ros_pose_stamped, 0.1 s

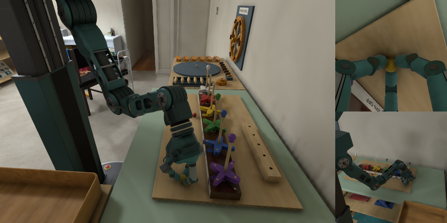R 476 -322 31, 0 0 -100, -54 84 0, 15, tips 0 -16 152, 14 8 152, -14 8 152. Base. Camera 476 -694 476, -10 85 -51, 99 11 -1
pose: {position: {x: 0.4764, y: -0.3217, z: 0.0308}, orientation: {x: -0.283, y: 0.959, z: 0.001, w: 0.002}}
gripper: {position: 0.0154}
thumb: {thumb_x: 0.0000, thumb_y: -0.0163, thumb_z: 0.1516}
index: {index_x: 0.0136, index_y: 0.0079, index_z: 0.1520}
middle: {middle_x: -0.0138, middle_y: 0.0080, middle_z: 0.1524}
base: {forward: 0.0000, left: 0.0000, turn_left: 0.000}

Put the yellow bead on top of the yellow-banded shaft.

pose: {position: {x: 0.4765, y: -0.3217, z: 0.0327}, orientation: {x: -0.284, y: 0.959, z: 0.001, w: 0.002}}
gripper: {position: 0.0004}
thumb: {thumb_x: 0.0000, thumb_y: -0.0104, thumb_z: 0.1494}
index: {index_x: 0.0064, index_y: 0.0033, index_z: 0.1477}
middle: {middle_x: -0.0056, middle_y: 0.0034, middle_z: 0.1480}
